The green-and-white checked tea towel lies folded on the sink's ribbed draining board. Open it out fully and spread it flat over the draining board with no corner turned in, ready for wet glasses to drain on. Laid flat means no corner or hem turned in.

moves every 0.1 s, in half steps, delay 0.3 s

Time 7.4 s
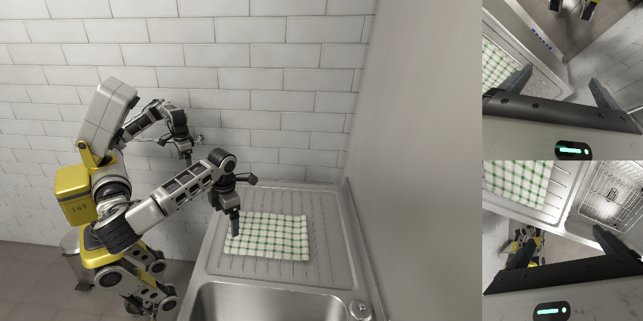C533 R486654402500600500546500411110e431615359 L438663494500600500455500589110e403624555

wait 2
R500506498500504502500
R498514494502510504500
R493522490504516506500
R491530486505524510500
R489538487505530512500
R485548487505534516500
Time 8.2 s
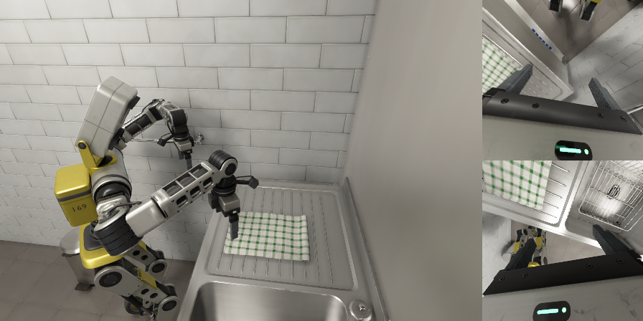C533 R486655401498600501542501409110e431616358 L438663494500600500455500589110e403624555

R481556489505538518500
R478562493505542522500
R474570499503546526500e505558482
R470576506502548530500e507566484
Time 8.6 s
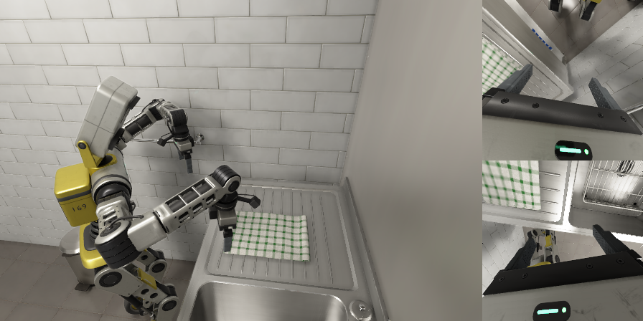C533 R483665398489599507518509402110e431622355 L438663494500600500455500589110e403624555

R471578514502550530500e507566488
R475578523500552530500e512570493
R484576535497552528500e518578497
R496572546497552526500e522580505
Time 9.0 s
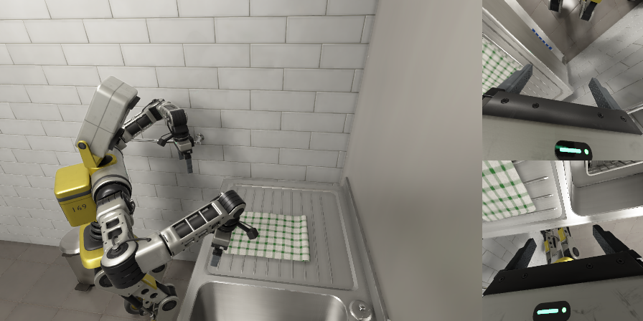C533 R477680398473595516481511402110e432634351 L438663494500600500455500589110e403624555

R509564556495552522500e527572515
R515560565493548518500e533560524
R518552577491542516500e540554534
R517546587489540517500e544548542
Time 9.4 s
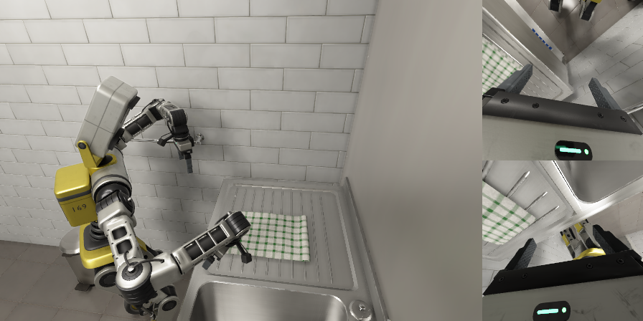C533 R475696407462588528444502417110e435651351 L438663494500600500455500589110e403624555

R513540593485538515500e547538548
R511532596483534513500e551528555
R511524598480530509500e551518559
R511518596478528505500e551504563
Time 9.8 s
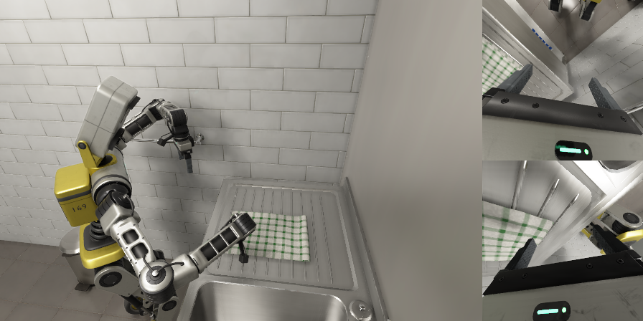C533 R478708424460586533421487440110e444663358 L438663494500600500455500589110e403624555

R509512592476528499500e552492567
R508506586476528495500e545484564
R510502578476526493500e541476564
R511498567475524489500e537468564
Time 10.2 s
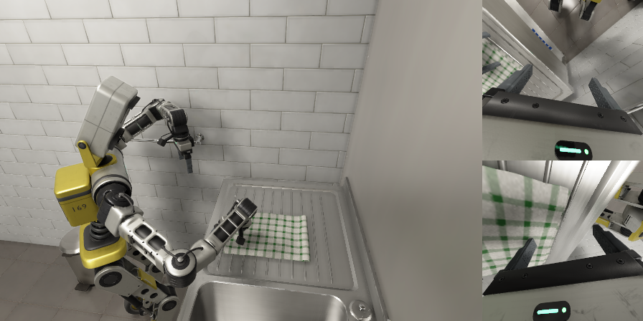C533 R481712445462588528411474462110e455667372 L438663494500600500455500589110e403624555

R513496559477524485500e531460558
R515492551479524483500e525458553
R516490543481522483500e521460553
R518488535485520483500e514462543
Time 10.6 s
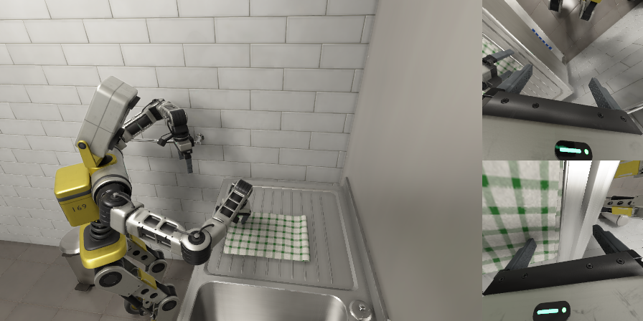C533 R483713462472595516405475484110e465662386 L438663494500600500455500589110e403624555

R519488527487518483500e512462539
R517488521489516483500e508464534
R515490517491514484500e506472530
R513490513493512486500e503476524
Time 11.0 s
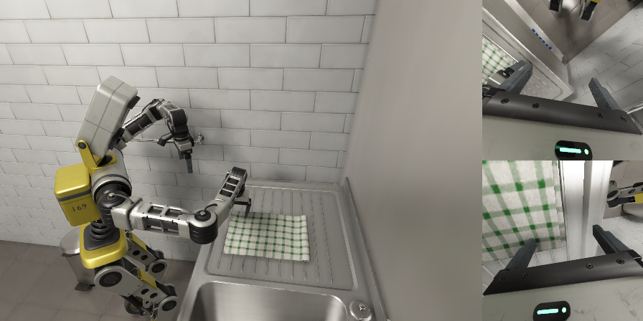C533 R487710471487599507401487503110e469654398 L438663494500600500455500589110e403624555

R510494507495508490500e501480514
R506494506498504494500
hold
hold
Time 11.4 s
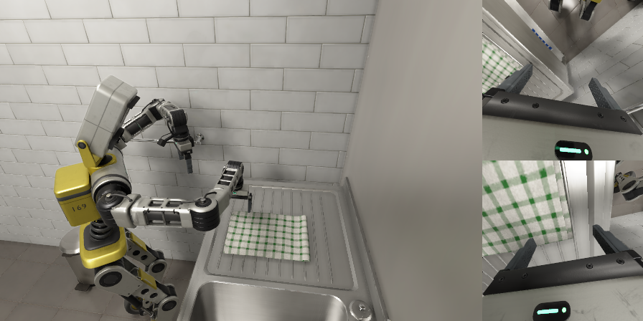C533 R489709474497600501401497513110e470647404 L438664494500600500455500589110e403624555

R502502500500500500486
R502506502
R504512504500500502473
R508520508
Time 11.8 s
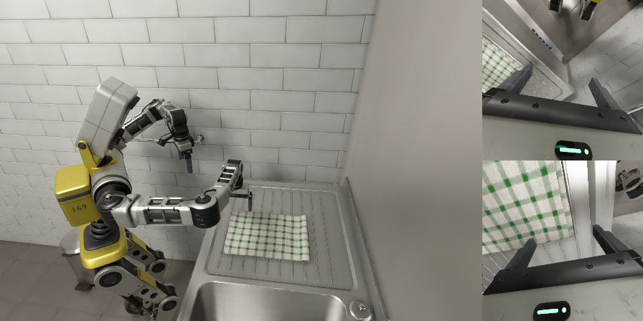C533 R490708474500600500401500515110e470645405 L438663494500600500455500589110e403624555

R511526509500500504481
R508528508
R506526506500500502500
R504522504
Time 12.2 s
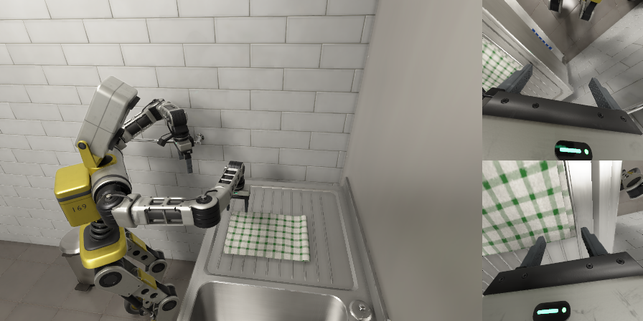C533 R492711476499600500401499515055e471647407 L438663494500600500455500589110e403624555

R502518502
R500514500
R500510500
hold
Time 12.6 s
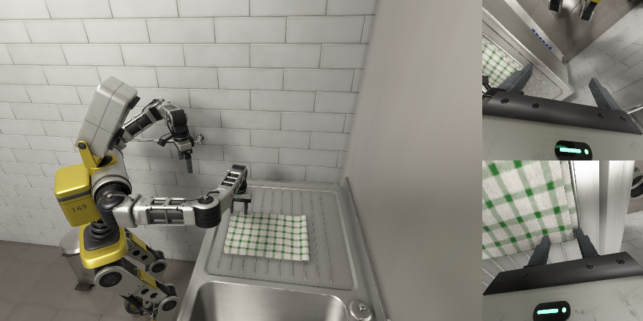C533 R493717477497600500401497515050e471650409 L438663494500600500455500589110e403624555

hold
R502502498500500502496
R504502498500500502488
R506502498
R508502500500500502490
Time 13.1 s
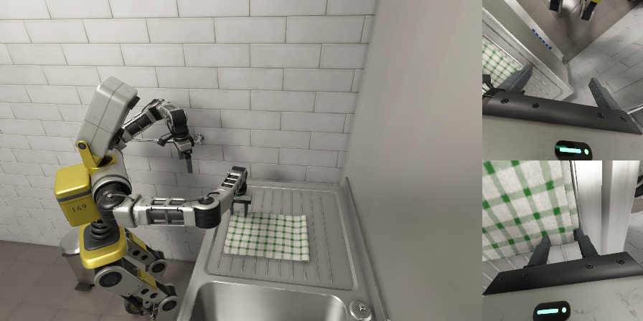C533 R493718477497600500401497515050e471651409 L438663494500600500455500589110e403624555

R510502499
R510502499500500504490
R512502497
R512502497500500504491
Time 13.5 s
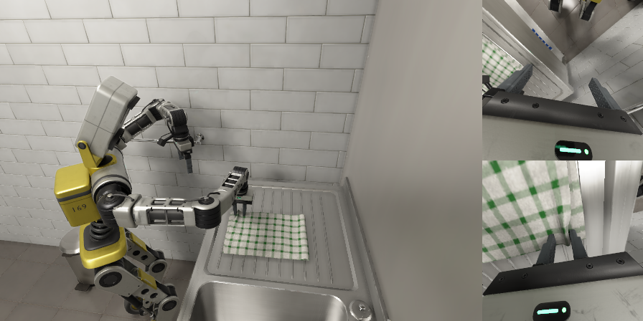C533 R494718476496600500401496515028e471651410 L438663494500600500455500589110e403624555

R512502497502500506500
R512500499502500506495
R512500499500500506500
R508502500
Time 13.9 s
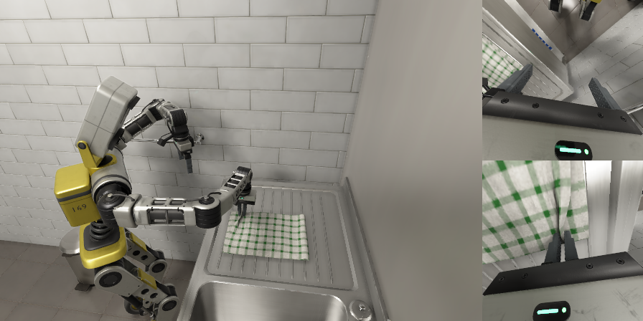C533 R497718476494600501401494515008e471651411 L438663494500600500455500589110e403624555

R506500498
R502494498
R502480498500500496500
R500464498500500492490
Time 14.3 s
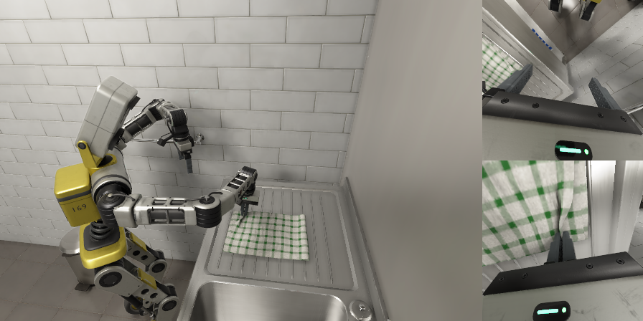C533 R499718476490599502402490515003e471652412 L438663494500600500455500589110e403624555

R500450496497500490500
R500444498497500488500
R500454498499500490500
R500468498500500494500
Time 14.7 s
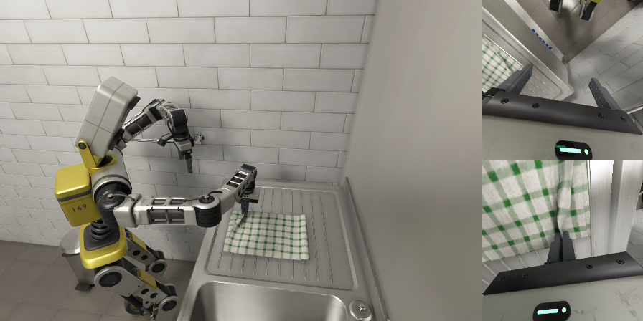C533 R499714475493600501401492515002e471650410 L438663494500600500455500589110e403624555

R500482498
hold
hold
hold
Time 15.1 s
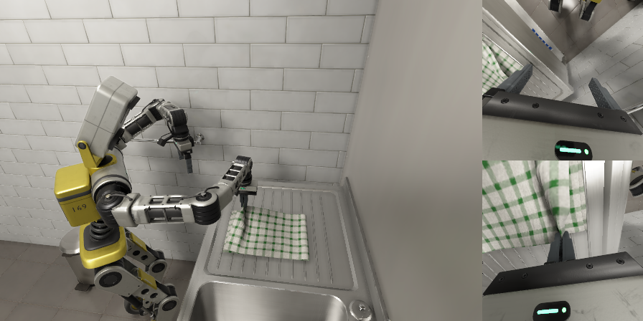C533 R499705475499600501401499515002e471645408 L438663494500600500455500589110e403624555

hold
R500492500500500496500 L502502500500496498500
R500480498500500492500 L504502498500492496497
R500462494497500488500 L508504496498484494500
R500446492497500484500 L512506493498476492496
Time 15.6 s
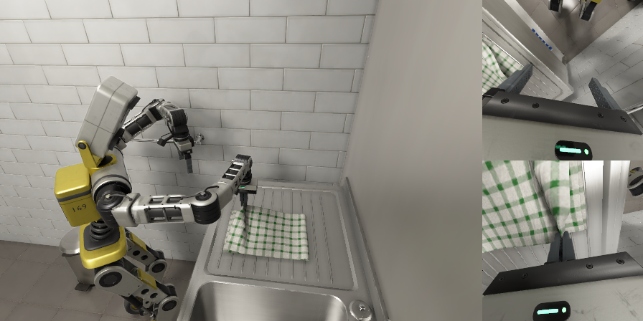C533 R499703475500600500401500515002e471644408 L438663494500600500454500589110e403624555

R499430490497500480500e491456486 L516510493495470490500
R499422488497500476500 L518510493495468488497
R499418488495500476500 L518510493495466486500
R501418488495500476500 L520510491497466486496
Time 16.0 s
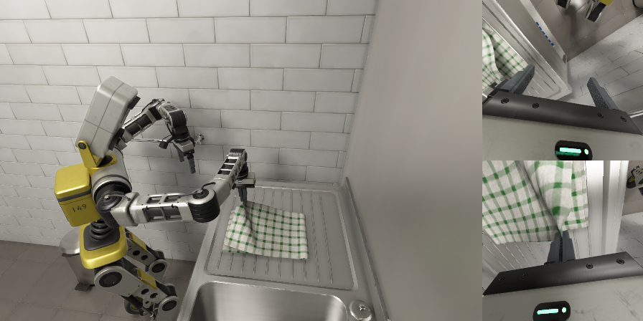C533 R499693473510599499402510515002e470640406 L440665493505600499442504582103e403624555

R501418488497500476500 L520510491497466488500
R501420488497500474500 L518510491495466488497
R499420488497500474500 L518510491495466486500
R499418490495502476500 L518510493495466486497
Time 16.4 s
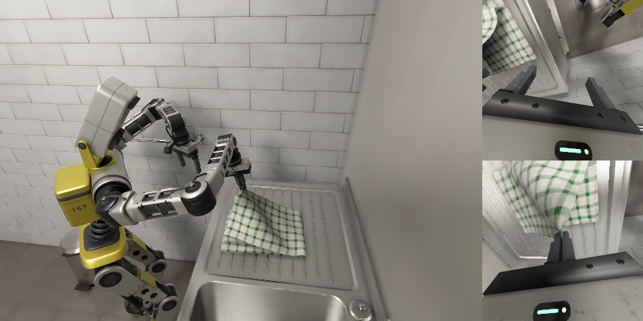C533 R499676471528596496405529514002e468631403 L445667492515599499424512564096e402623555

R501418488495502476500 L518510491495466488500
R501418488497500476500 L520510491495466488496
R501420488497500474500e480460495 L520510491497466486500
R499420488495500474500e478458497 L518510491497466486497
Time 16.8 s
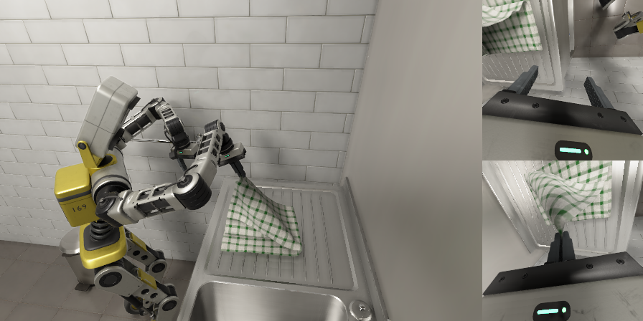C533 R499658468546589493412546514002e464623402 L448669490525597501412522542090e403622554

R499418490495500474500e472452495 L518510493495464488500
R501420490497500476500e470454496 L518510493495466488497
R501422488497500476500e470458496 L518510491493468488500
R501426488495502478500e466458496 L515512489489470489500
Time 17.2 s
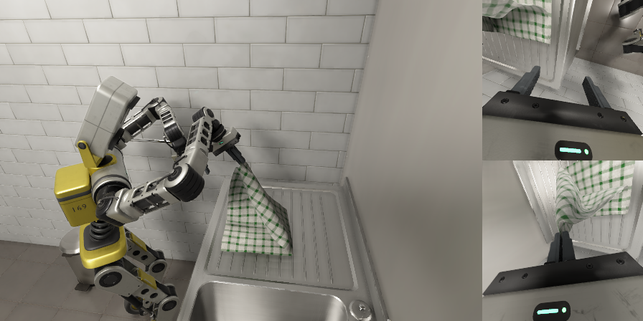C533 R499642466560580491421560512002e460614401 L452671488532594505407531521083e404621551

R501430490495504480500e468462500 L512514491483472489500
R499436490495504482500 L510516491477474489496
R501440490497504484500 L509516489473476489500
R503442490497504484500 L509516488473476489500
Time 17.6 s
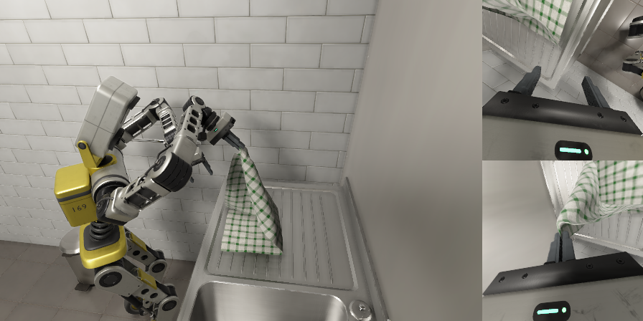C533 R500623463574566488434575510002e453605400 L456674486539592508409540492080e406620548

R501440490495506484500 L507516488473476489500
R501440488495506484500 L507516490473478489496e497516516
R501442490495506484500 L507518490471478489500e497518516
R501442490495506484500 L509518488471478489500
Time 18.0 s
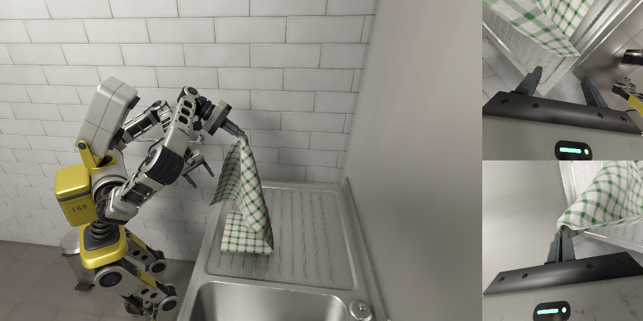C533 R500610461581557484444582510002e449600401 L458677483546589499416543468076e406624551

R501442490497506484500 L509518488474478491500
R501442490497504484500 L507516490474478491496
R501442488495504484500 L507516490471478489500
R501440490495506484500 L509516488471476489500
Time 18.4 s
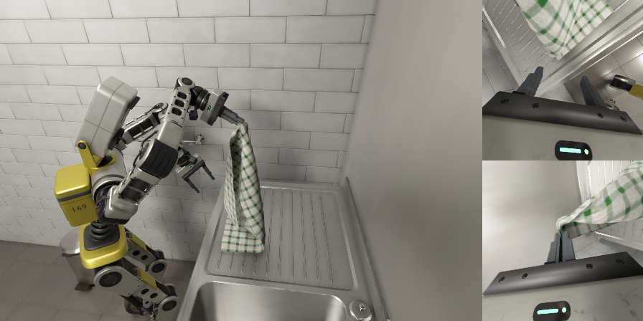C533 R500597459586547478454588510002e445596403 L460681481554584489427540445072e406629554

R501440490495506484500 L509516488473476489500
R503442490495504484500 L507518488473478489496
R501442488497504484500 L507518490473478489500
R501442490497506484500 L507516490473478489500
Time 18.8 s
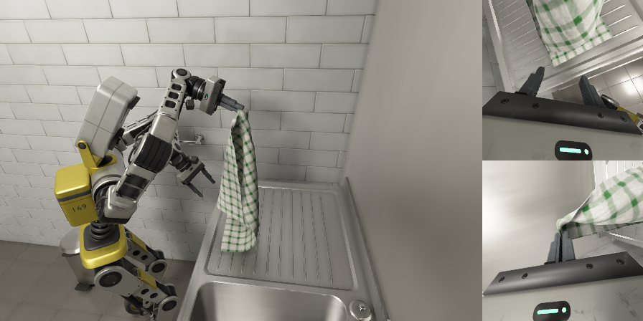C533 R500585456589536473465593509002e442592404 L462685479562576483441532426068e406635556

R501440490495506484500 L509516489471476489500
R501442490495504484500 L509518488471478489496
R501448490495504486500 L507516490476480491500
R502456492497504488500 L506512492480482493500
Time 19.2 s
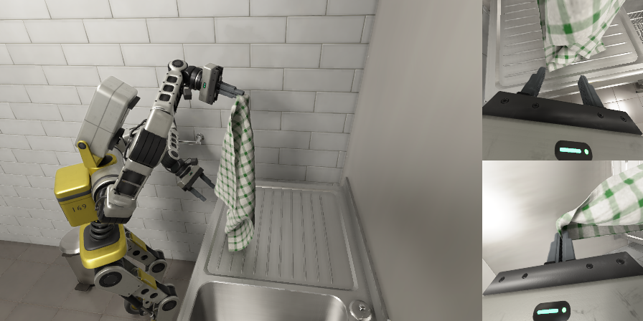C533 R501572454592525469476597507002e439590406 L464688476571567479456519412064e407644557

R502468496497504490500 L504508494486488495500
R500480496 L502506496492492496500
R500490498500500496500 L502502498496496498500e502500498
hold
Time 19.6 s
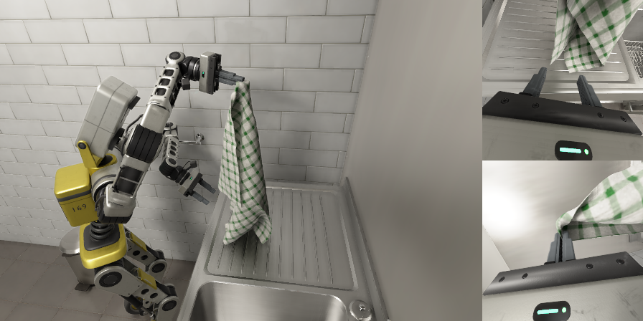C533 R501561452593516466485599506002e436588409 L465692474578559479471505405060e408655556

hold
hold
hold
hold
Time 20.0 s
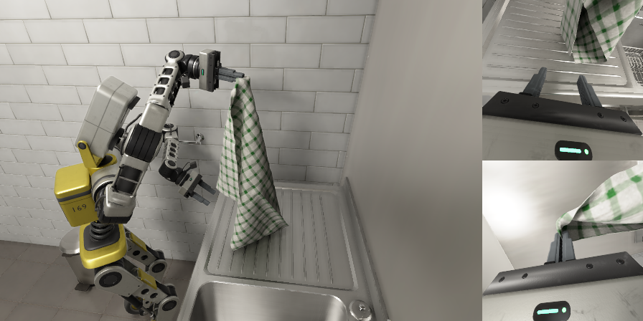C533 R501559452593514465487599505002e435587410 L466692474579557479473503404060e408656556

hold
hold
hold
hold
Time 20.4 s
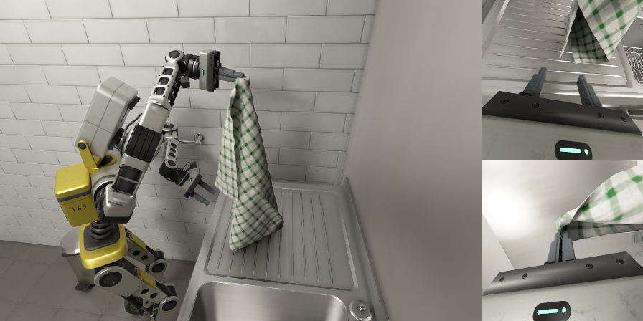C533 R501559452593514465487599505002e435587409 L466692474579557479473503404060e408656556

hold
hold
hold
hold
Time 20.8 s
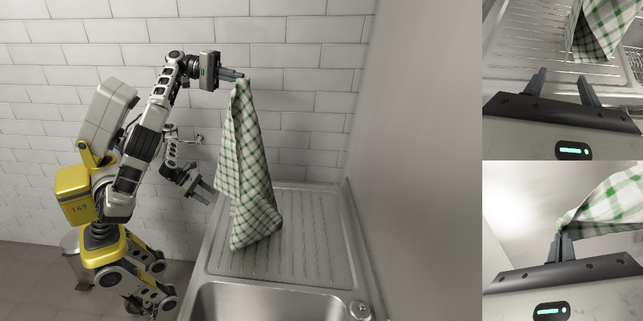C533 R501560452593514465487599505002e435587409 L466692474579557479473503404060e408656556

hold
hold
hold
hold
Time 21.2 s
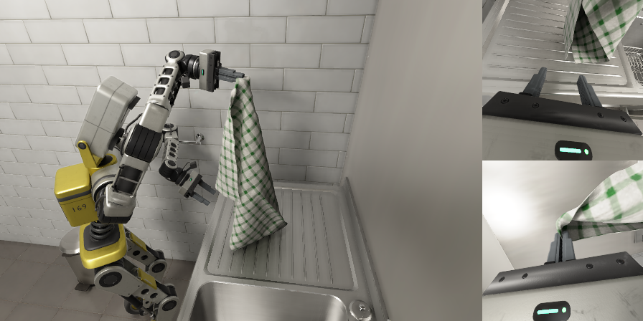C533 R501560452593514465487599505002e435587409 L466692474579557479473503404060e408656556

hold
hold
hold
hold
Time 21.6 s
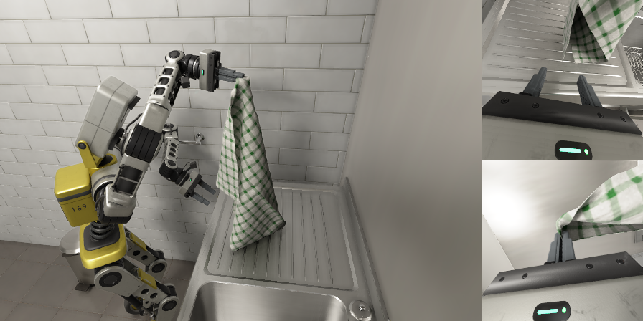C533 R501560452593514465487599505002e435587409 L466692474579557479473503404060e408656556

hold
hold
hold
hold
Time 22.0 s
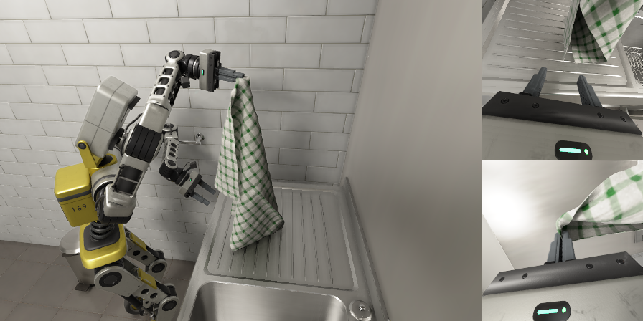C533 R501560452593514465487599505002e435587409 L466692474579557479473503404060e408656556

hold
hold
hold
hold
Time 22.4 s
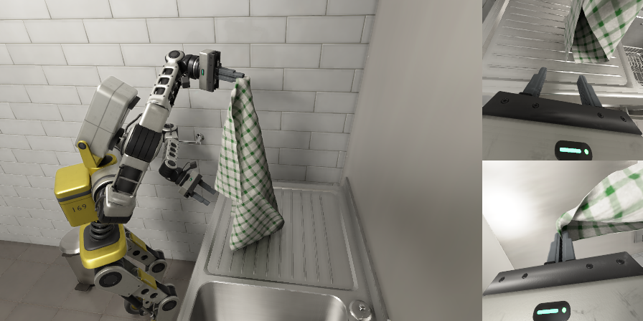C533 R501560452593514465487599505002e435587409 L466692474579557479473503404060e408656556

hold
hold
hold
hold
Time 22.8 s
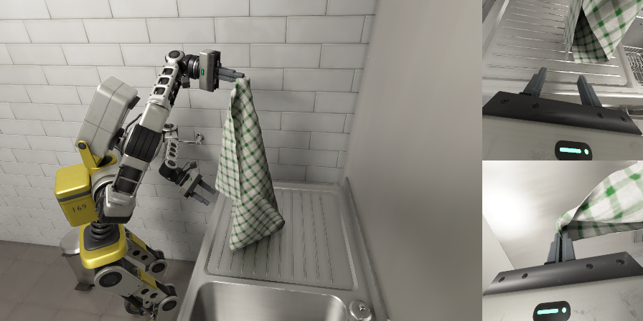C533 R501560452593514465487599505002e435587409 L466692474579557479473503404060e408656556

hold
hold
hold
hold
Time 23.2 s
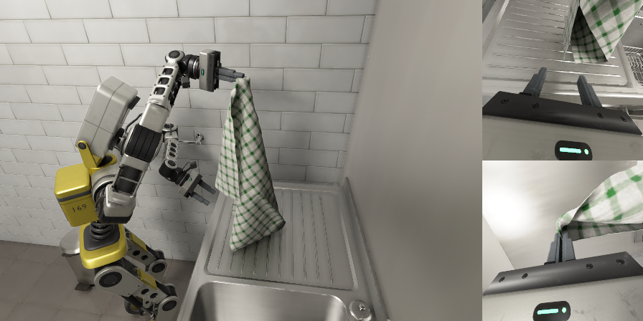C533 R501560452593514465487599505002e435587409 L466692474579557479473503404060e408656556

hold
L514510495498502498500
L532520490498506496500
L551532485496508492500
L563538483493510490500
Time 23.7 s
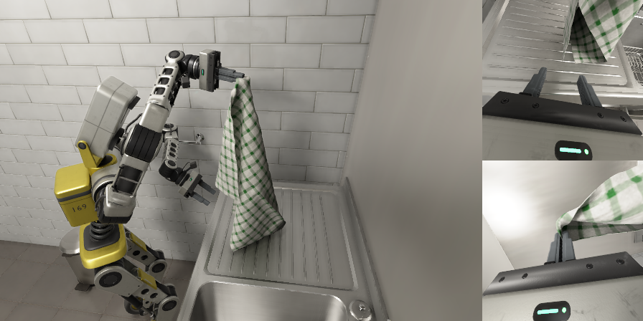C533 R501560452593514465487599505002e435587409 L466692474579557479473503404060e408656556

L563534481494510492500
L557526481496506494500
L551518483498504496500e515508471
L545512484e517496471
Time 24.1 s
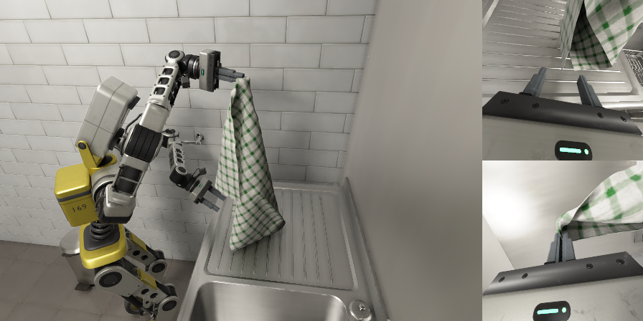C533 R501560452593514465487599505002e435587409 L478699470581552472467501406060e409662554

L539506486e516498469
L535504486500500500476
L524502491
L510502495
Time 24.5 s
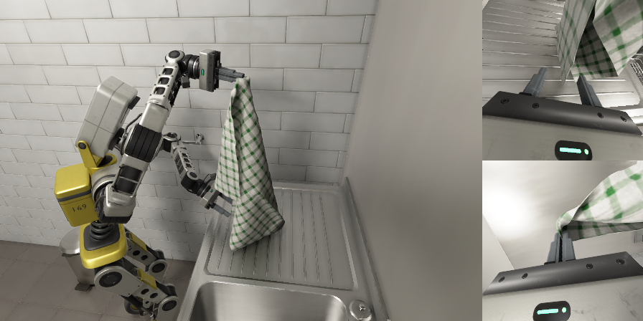C533 R501560452593514465487599505002e435587409 L488703466581550469465500407060e412664548

hold
hold
L500500500500498500476
hold
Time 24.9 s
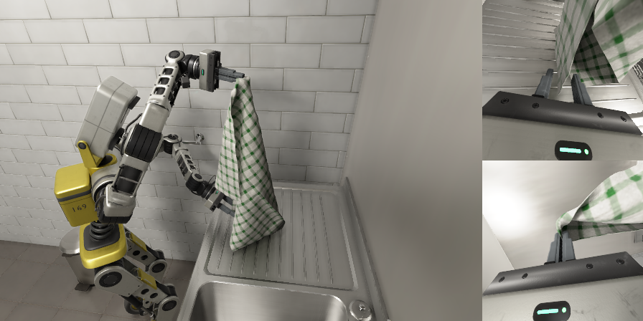C533 R501560452593514465487599505002e435587409 L493703465581550469464500407036e414664544

hold
hold
L500500500500502500488
hold
hold
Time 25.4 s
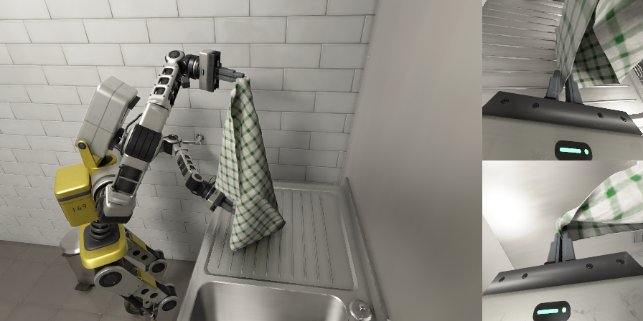C533 R501560452593514465487599505002e435587409 L493703465581550470465500406012e414665544

hold
hold
hold
hold
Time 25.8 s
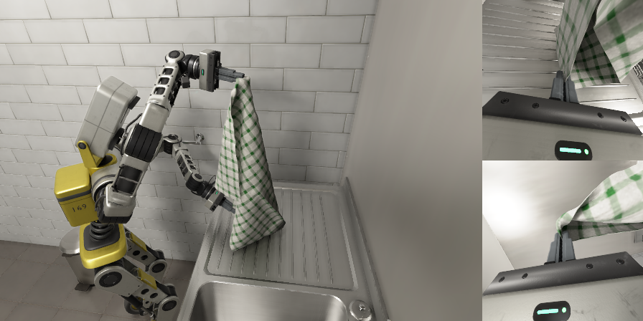C533 R501560452593514465487599505002e435587409 L493703465581550469464500407002e414665544

hold
R500500500 L502498502
R506502496498500500500 L504492506502500498500
R512506491498498500500 L509482514504500496500
R523512483496494500500 L515464527508500494500
R535516472494492500500 L524448539511500489500
R542520466494492502500e512516457 L531436548515500485500e495450520
R548524463494490502500e512518455 L533428556517498485500
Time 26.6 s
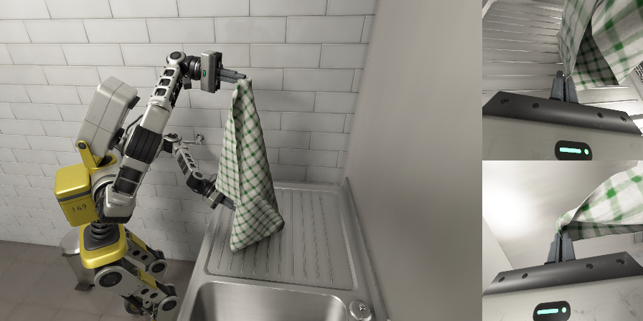C533 R503560451593514466487599504002e436588408 L494702466582549470464502407002e413663545

R548524461492490502500 L533424558517500485500
R550524459492490502500 L535424558517500483500
R550524461492490502500 L537424558519500483500
R550524461492490500500 L535424558519500483500e487450515
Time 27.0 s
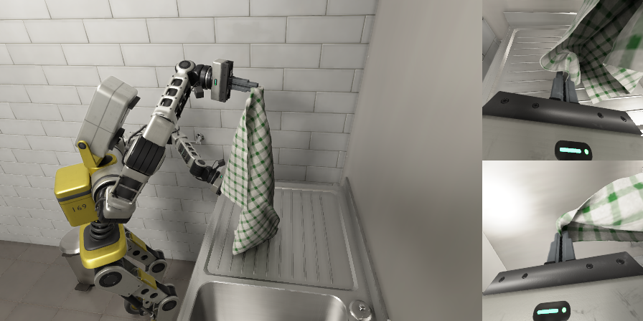C533 R513565443595513472486599498002e439591400 L500686478587543476466517408002e412653549

R550524461492490500500 L535422558517500483500e487452513
R550524461492488502500 L535424558517498483500e487460511
R550524463492488502500 L535426558519498483500e486460507
R550528461492490500500 L535424558519498485500
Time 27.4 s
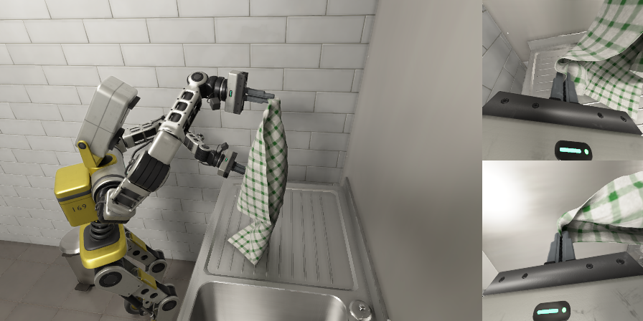C533 R524570434597513478485598492002e442597390 L508669491592535481469534411002e410643553

R548532461492490500500 L535422558519496487500
R548538461492490502500 L535424558521494487500
R550540461492490502500 L535426558523492487500
R550542461492490500500 L533424558523492487500e497458480
